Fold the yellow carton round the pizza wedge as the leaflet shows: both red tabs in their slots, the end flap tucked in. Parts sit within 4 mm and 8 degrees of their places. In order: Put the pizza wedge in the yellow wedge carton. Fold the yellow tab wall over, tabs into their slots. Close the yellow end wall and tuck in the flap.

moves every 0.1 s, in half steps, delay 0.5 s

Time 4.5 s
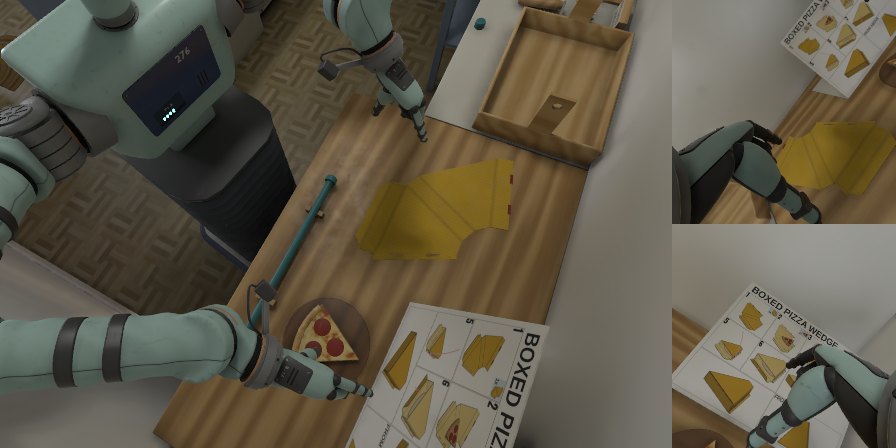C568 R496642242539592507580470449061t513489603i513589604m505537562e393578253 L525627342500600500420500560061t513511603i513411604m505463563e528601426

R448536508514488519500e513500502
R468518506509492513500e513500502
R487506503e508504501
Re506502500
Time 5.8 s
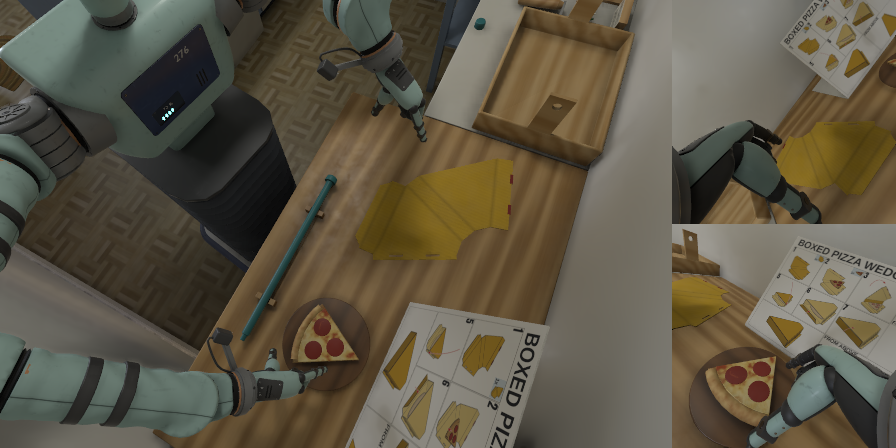C568 R476666246514591539595499469061t513489603i513589604m505537562e396579254 L525627342500600500420500560061t513511603i513411604m505463563e528601426

Rt500505501i500496501
Rt500510501i500490501
Rt500507502i500493502
Rt500516502i500484502m500500498
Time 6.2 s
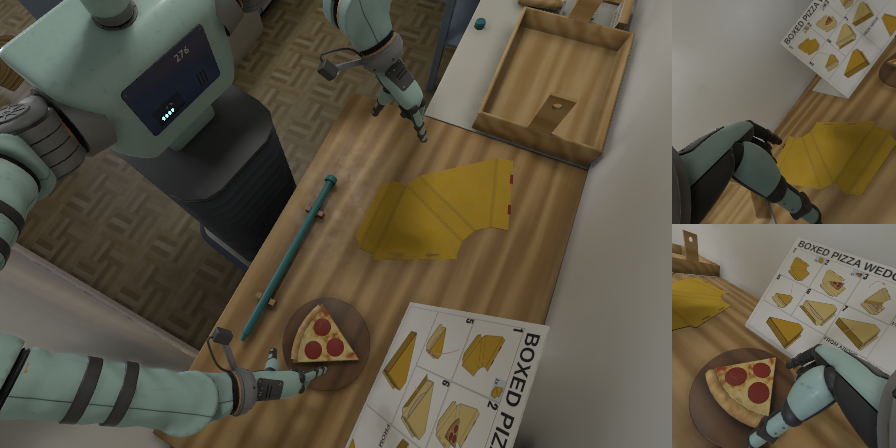C568 R476666246514591539595499469061t513490603i513589604m505537562e396578254 L525627342500600500420500560061t513511603i513411604m505463563e528601426

Rt500503500i500497500m499500500
Rm500500501
Rt500497499m500500501
Rt500507500i500492500m500500499
Rt500499500i499500500m501500500
Rt500505500i500494500m500500499
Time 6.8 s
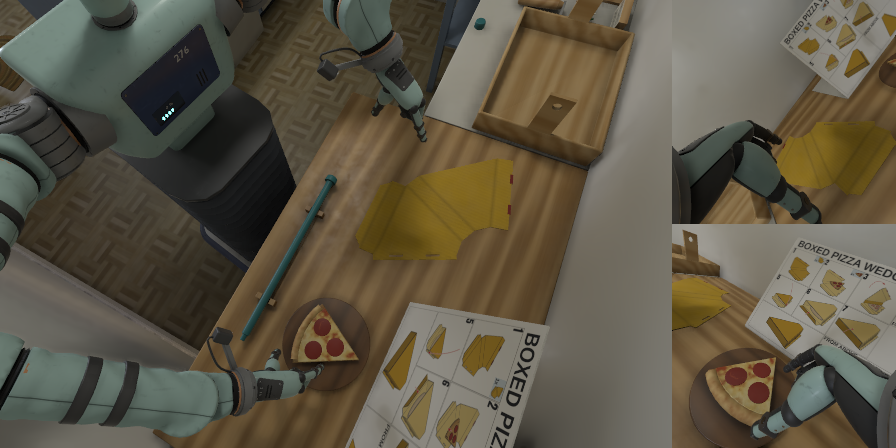C568 R476666246514591539595499469041t513502606i513575607m505537561e396578254 L525627342500600500420500560061t513511603i513411604m505463563e528601426

Rt500496499i500505499m500500501
hold
hold
L481516469495500504500t500498501i500502501
